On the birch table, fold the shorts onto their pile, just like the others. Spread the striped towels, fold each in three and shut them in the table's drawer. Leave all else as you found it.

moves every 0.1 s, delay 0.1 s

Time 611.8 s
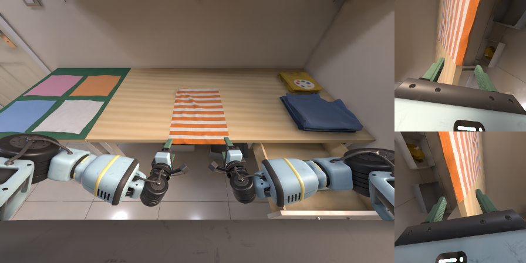C551 R533627332493538592500407538071e609577282 L472626330507537593500593463072e401571288 E500552

hold
R500500501
hold
R500500501
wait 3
R501501503501500500500 L500501504
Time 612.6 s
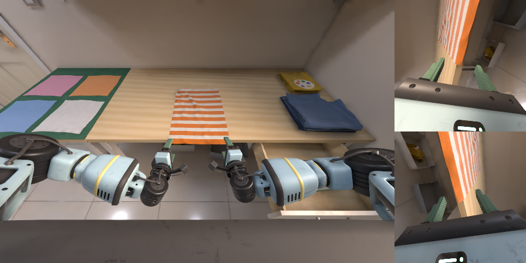C551 R533627332493538592500407538071e608577282 L472626330507537593500593463072e401571288 E500552

R501503506 L500502507501500500500
R501504510501500500500 L500503510
R500503513502500500500e496498503 L499503512502500500500
R500503513502500500500e496497504 L499503514
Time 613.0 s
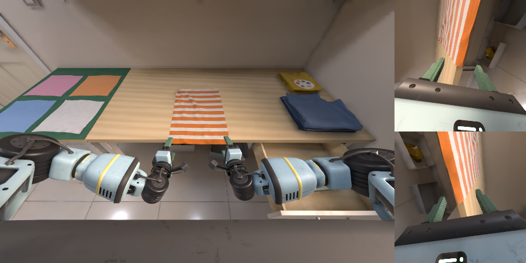C551 R534628335493536593500407537071e608577282 L472627333507536593500593464072e401571288 E500552

R500502513 L500502514501500500500
R501502514501500500500 L501501514
R501501514 L500501513
R500501511 L500501511
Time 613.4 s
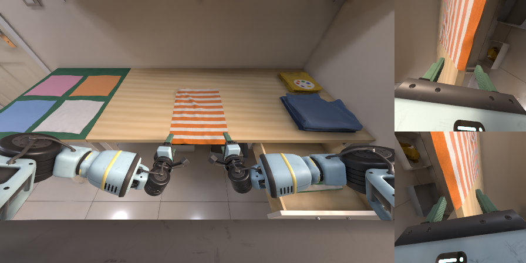C551 R534630341493534594500406534071e607576284 L472628340506534594500594466072e402571288 E500552

R499500508 L500500508
R500500504 L501500504
hold
hold
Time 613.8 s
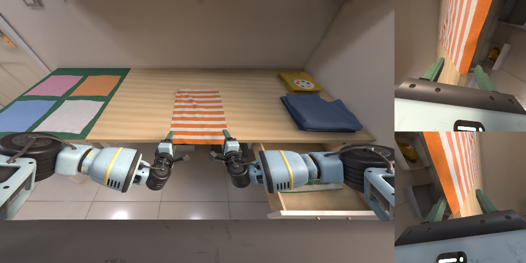C551 R534630345493534594500406534071e606576284 L472628343507535594500594465072e402571289 E500552

hold
R500500500
R500500500500500500487 L499500500500500500486
R500500499 L499500499
R500500498500500500475 L500500499500500500474
R500500498 L500500498
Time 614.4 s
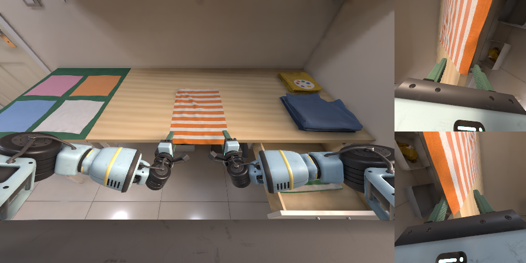C551 R534630345493534594500406534058e606576284 L472628343507534594500594465058e402571289 E500552

R500499499500500500485 L500500498500500500485
R500499499 L500500498
R500497500500500500485 L500499498500500500485
R500499499 L500499498
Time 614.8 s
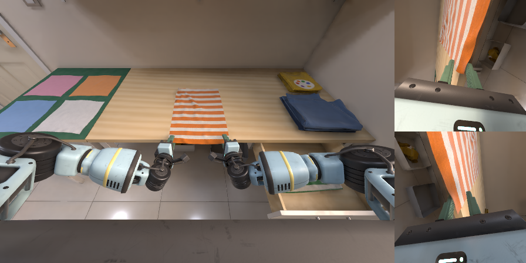C551 R534630344493534594500406534029e606576284 L472628342506534594500594465029e402571288 E500552

R500497500501500500484 L500500498500500500485
L500500498
R500499500
R500500499
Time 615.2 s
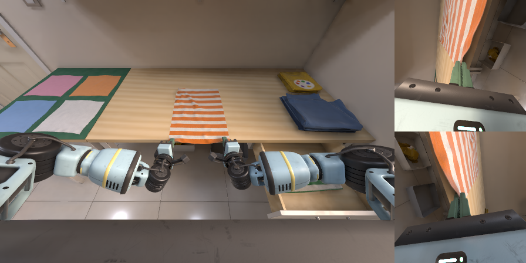C551 R534629343493534594500406535002e607576284 L472628341506534594500594465002e402571288 E500552

hold
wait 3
R500501499
hold
hold
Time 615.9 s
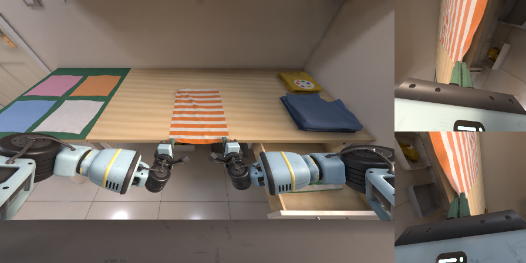C551 R534630342493534594500406535002e607576284 L472628341506535594500594465002e402571288 E500552

hold
R500497498498500500500 L500497497498500500500e499494502
R500493496496500500500 L500494495496500500500
R500490493493500500500 L500491493493500500500
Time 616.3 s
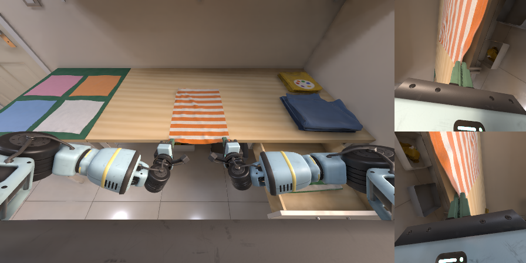C551 R534629342493536593500407536002e607576284 L472627340507536593500593464002e402570289 E500552

R500489491491500500500e506485504 L500489491491500500500
R500487491491500500500 L500487491491500500500
R500488491490500500500 L500488491490500500500
R500488491491500500500 L500488491491500500500
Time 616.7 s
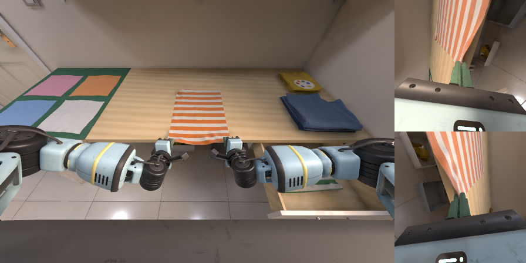C551 R534623338493548587500412548002e609570285 L472622337507548587500588452002e399565289 E500552

R500488491491500500500 L500488491491500500500
R500487491492500499500 L500487491492500500500e496484502
R500487490492500499500 L500487491492500500500
R500487490492500500500 L499488490492500501500
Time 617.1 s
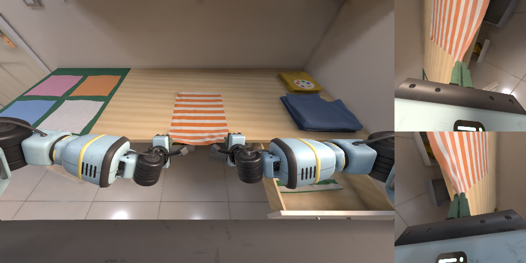C551 R534617333493560580500420560002e612563286 L472615332507560580501580440002e396557290 E500552

R500487491492500500500 L500487490492500500500
R500488491492500500500 L500487491492500500500
R500488490492500500500 L500487491492500500500
R500487490492500500500e503485502 L500487490492500500500
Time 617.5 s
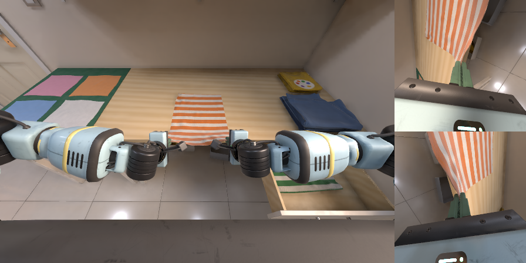C551 R534612330493568573500427568002e613560286 L472610328507568573500573432002e395553290 E500552

R500487490492500500500e502485502 L500488490492500500500
R500488489492500500500e503488501 L500488490492500500500
R500488489492500500500e502488501 L500488490492500501500
R500488490492500500500 L499487490492500501500
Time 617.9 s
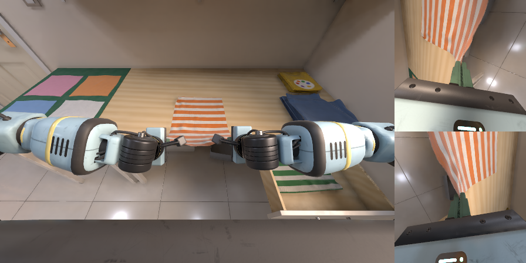C551 R534607325493576564500436577002e614554287 L472605324507576564500564423002e393548289 E500552

R500487490492500500500 L500487489492500500500
R500488488492500500500 L500488489492500500500
R500488489493500500500 L500488489493500500500
R500490491494500500500 L500490491494500500500e500488500
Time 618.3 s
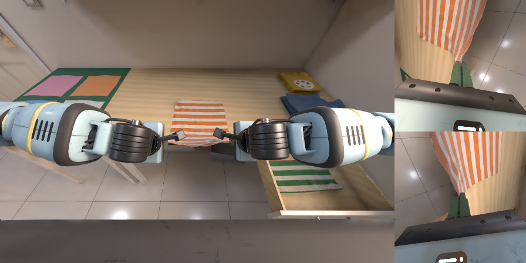C551 R534601320493583555500445584002e615549287 L472599319507583555500555416002e393543289 E500552

R500492493495500500500 L500493494495500500500
L500496497
L500498499499500500500
R500500500
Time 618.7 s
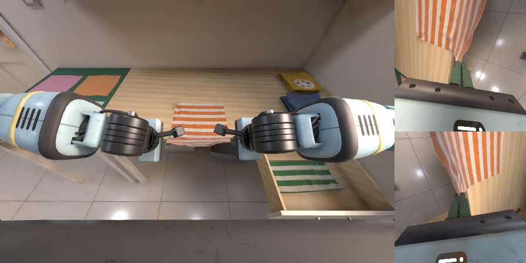C551 R534598318493586550500450587002e615547287 L472596316507586550500550413002e392539289 E500552

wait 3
R500500501 L500500501
R500499504498500500500 L500500504499500500500
R500499508497500500500 L500499508498500500500
R500498512497500500500 L500498512497500500500
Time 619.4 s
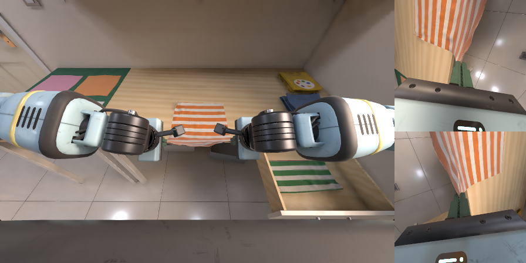C551 R534598319493587549500451587002e615546287 L472596317507587549500549413002e392538289 E500552

R500498514496500500500 L500498515496500500500
R500498515496500500500 L500499516495500500500
R500499515496500500500 L500499516495500500500
R499500515496500500500e496495503 L500499516496500500500
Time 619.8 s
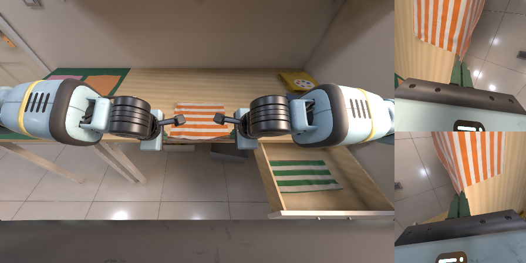C551 R534597325493589544500455590002e614545288 L472595323507589544500544410002e393538289 E500552

R499500515496500500500 L500500516496500500500
R500501515496500500500 L500502516496500500500
R500502515496500500500 L500503516496500500500
R500503515496500500500 L500503516496500500500
